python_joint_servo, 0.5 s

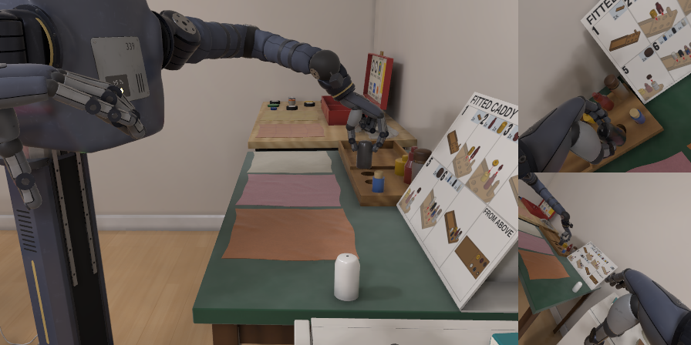R joints 87 114 -85 123 151 -50 -69, 359 -341 1032, 29 41 -87, 50 71 50, 96, tips 15 -12 123, 21 106 124, 4 106 125, -13 107 122, -28 104 102. L joints 43 88 -55 118 50 -60 64, 471 442 874, -1 0 -100, -93 -37 1, 31, tips 15 -21 124, 24 -67 125, 6 -67 125, -10 -43 56, -22 -42 51. Torso joints 637. Base. Camera 715 -664 1150, -42 86 -29, 90 43 -3
right.servo_j([1.512, 1.988, -1.491, 2.151, 2.631, -0.877, -1.196])
right.gripper.move(0.096)
right.move_thumb(0.015, -0.012, 0.123)
right.move_index(0.021, 0.106, 0.124)
right.move_middle(0.004, 0.106, 0.125)
right.move_ring(-0.013, 0.107, 0.122)
right.move_little(-0.028, 0.104, 0.102)
left.servo_j([0.755, 1.540, -0.964, 2.067, 0.876, -1.051, 1.116])
left.gripper.move(0.031)
left.move_thumb(0.015, -0.021, 0.124)
left.move_index(0.024, -0.067, 0.125)
left.move_middle(0.006, -0.067, 0.125)
left.move_ring(-0.010, -0.043, 0.056)
left.move_little(-0.022, -0.042, 0.051)
torso.move(0.637)
base.move(0.000, 0.000, 0.000)

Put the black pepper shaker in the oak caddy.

left.servo_j([0.720, 1.475, -0.986, 1.956, 0.824, -0.986, 1.094])
left.gripper.move(0.016)
left.move_thumb(0.015, -0.035, 0.121)
left.move_index(0.023, -0.060, 0.123)
left.move_middle(0.006, -0.060, 0.122)
left.move_ring(-0.010, -0.044, 0.055)
left.move_little(-0.021, -0.041, 0.052)
